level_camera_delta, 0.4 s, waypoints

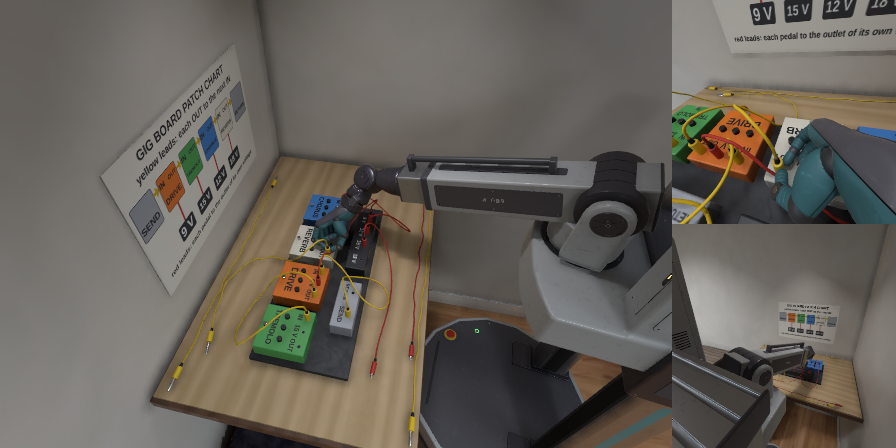R -32 829 684, -1 77 -64, -94 21 27, 0, tips 18 37 107, 19 56 102, 7 32 70, -8 29 64, -17 31 56. Base. Camera 902, -1 72 69, 100 1 0

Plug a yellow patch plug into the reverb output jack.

R500500500500501500505t499492498i498512503m500503511r499502513l500501511 B500500500
